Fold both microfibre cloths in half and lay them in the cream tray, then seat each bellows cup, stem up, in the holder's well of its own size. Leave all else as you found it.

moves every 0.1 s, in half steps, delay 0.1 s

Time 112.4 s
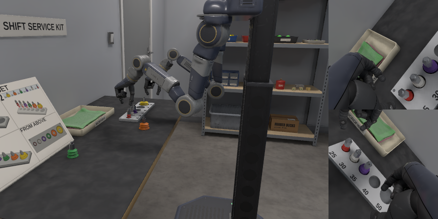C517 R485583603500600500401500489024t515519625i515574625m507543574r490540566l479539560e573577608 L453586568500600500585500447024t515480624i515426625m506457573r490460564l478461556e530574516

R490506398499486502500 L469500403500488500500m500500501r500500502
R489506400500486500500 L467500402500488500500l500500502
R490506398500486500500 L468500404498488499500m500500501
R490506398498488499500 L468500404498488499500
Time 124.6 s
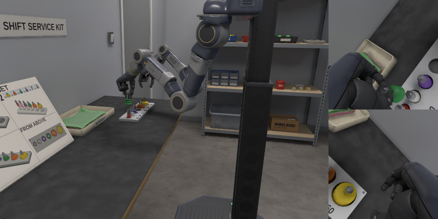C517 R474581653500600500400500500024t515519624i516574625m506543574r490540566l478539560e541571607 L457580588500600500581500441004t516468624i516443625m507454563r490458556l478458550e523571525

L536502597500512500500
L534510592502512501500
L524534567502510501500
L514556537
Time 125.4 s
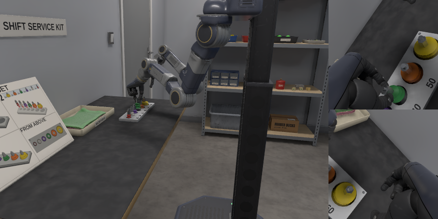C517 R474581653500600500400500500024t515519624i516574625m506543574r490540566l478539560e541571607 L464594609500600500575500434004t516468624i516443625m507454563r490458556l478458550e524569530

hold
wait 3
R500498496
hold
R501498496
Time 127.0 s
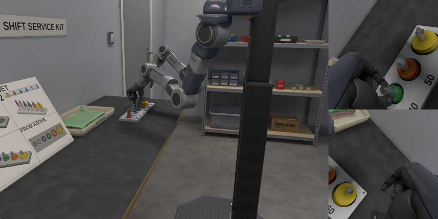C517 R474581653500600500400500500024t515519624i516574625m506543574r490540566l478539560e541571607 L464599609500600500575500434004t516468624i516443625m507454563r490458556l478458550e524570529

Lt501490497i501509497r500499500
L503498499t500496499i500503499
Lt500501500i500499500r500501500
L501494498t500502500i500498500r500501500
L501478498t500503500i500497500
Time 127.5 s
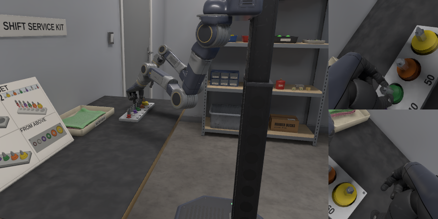C517 R474581653500600500400500500024t515519624i516574625m506543574r490540566l478539560e541571607 L464599609500600500575500434007t515470624i516441626m507454563r490458556l478458550e524570529

L501458498t500504500i499497500
L505444493t500511500i499487500m500502504r500500503l501502502
L508438484t500509500i499487500m500503505r500501503l500502505
L519444460m500501505r500501507l500501504
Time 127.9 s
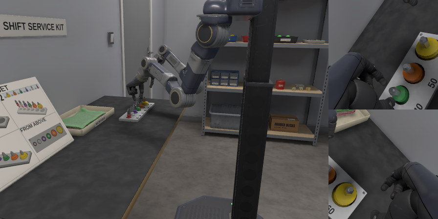C517 R473581653500600500400500500024t515519624i516574625m506543574r490540566l478539560e541571607 L464588608500600500575500434021t515479624i515430626m507457566r490459558l478460553e523569530

L530454439m500500506l500501506
L535462424m500499506r500501504
L537466420r500500502
L535468424r500500502l501500502
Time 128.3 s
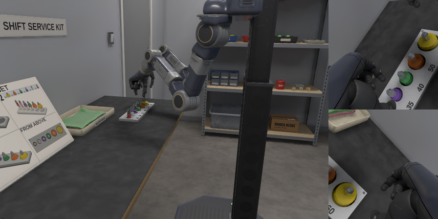C517 R474581653500600500400500500024t515519624i516574625m506543574r490540566l478539560e541571607 L471579593500600501576501434025t515481624i515426626m507456573r490460564l478461559e528572523

L533470431m500500501
L527478446
L517484461
L510492478
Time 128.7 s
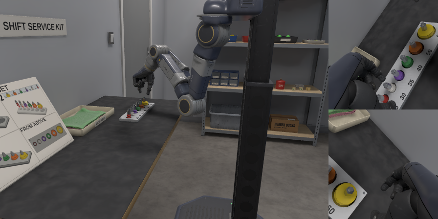C517 R474581653500600500400500500024t515519624i516574625m506543574r490540566l478539560e541571607 L477574581500600501575501434025t515481624i515426626m507456574r490460566l479461560e532574519

hold
hold
hold
hold
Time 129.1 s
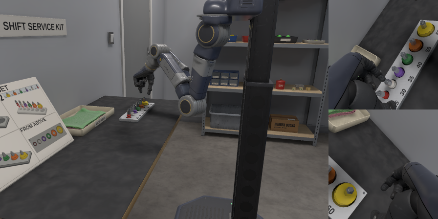C517 R473581653500600500400500500024t515519624i516574625m506543574r490540566l478539560e541571607 L477574581500600500575500434025t515481624i515426626m507456574r490460566l479461560e532575518

hold
hold
hold
hold
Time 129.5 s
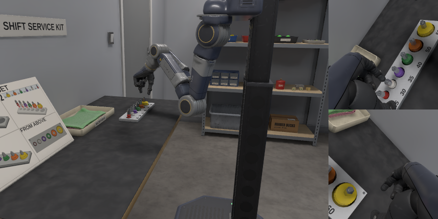C517 R474581653500600500400500500024t515519624i516574625m506543574r490540566l478539560e541571607 L477574581500600500575500434025t515481624i515426626m507456574r490460566l479461560e532575518

hold
hold
hold
hold
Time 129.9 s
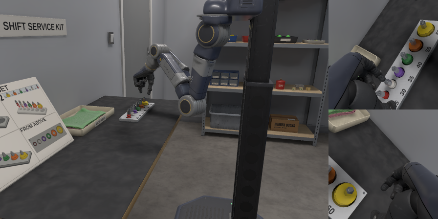C517 R474581653500600500400500500024t515519624i516574625m506543574r490540566l478539560e541571607 L477574581500600500575500434025t515481624i515426626m507456574r490460566l479461560e532575518

done
